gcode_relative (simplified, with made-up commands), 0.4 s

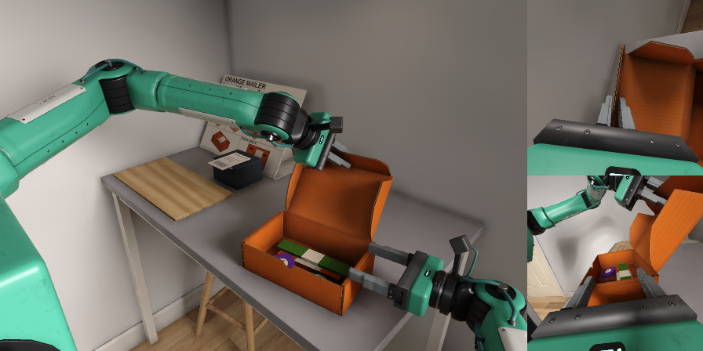R 621 -136 81, -16 99 -2, 99 16 0, 80. L 751 9 205, 77 -26 -59, -63 -9 -78, 12. Base. Camera 122 -395 525, 62 65 -44, 72 -69 -2

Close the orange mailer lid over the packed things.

T1 G91 G1 X0.1 Y0.3 Z-0.1 A0.0 B0.0 C0.0 S80.2
T2 G91 G1 X9.8 Y2.9 Z-17.6 A-0.8 B-15.5 C-5.5 S10.2
